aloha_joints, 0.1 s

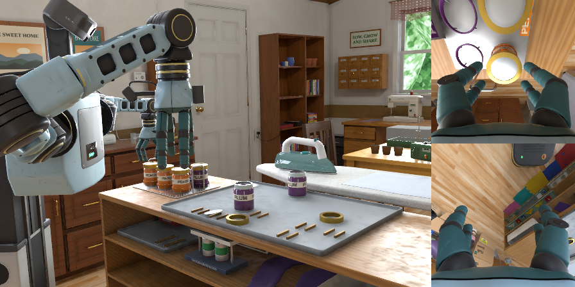R joints 129 76 -98 114 -68 113 132, 368 -330 315, 0 0 -100, 0 100 0, 112, tips 19 -66 131, 19 66 131, -19 66 131, -19 -66 131. L joints 78 117 -87 65 98 -85 -8, 135 751 129, 0 1 -100, -72 -69 0, 65, tips 18 41 130, 19 -41 131, -19 -40 131, -19 41 131. Torso joints 702. Base. Camera 455 -1113 445, -2 99 -14, 100 2 -4
[1.357, 2.048, -1.525, 1.137, 1.717, -1.476, -0.147, 0.58, 0.018, 0.041, 0.130, 0.019, -0.041, 0.131, -0.019, -0.040, 0.131, -0.019, 0.041, 0.131, 2.257, 1.329, -1.711, 1.994, -1.188, 1.974, 2.304, 1.00, 0.019, -0.066, 0.131, 0.019, 0.066, 0.131, -0.019, 0.066, 0.131, -0.019, -0.066, 0.131, 0.702, 0.000, 0.000, 0.000]

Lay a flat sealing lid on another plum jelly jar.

[1.314, 2.019, -1.452, 1.098, 1.722, -1.514, 0.448, 0.58, 0.019, 0.041, 0.130, 0.019, -0.041, 0.131, -0.019, -0.040, 0.131, -0.019, 0.041, 0.131, 2.257, 1.328, -1.711, 1.993, -1.187, 1.975, 2.304, 1.00, 0.019, -0.066, 0.131, 0.019, 0.066, 0.131, -0.019, 0.066, 0.131, -0.019, -0.066, 0.131, 0.702, 0.000, 0.000, 0.000]
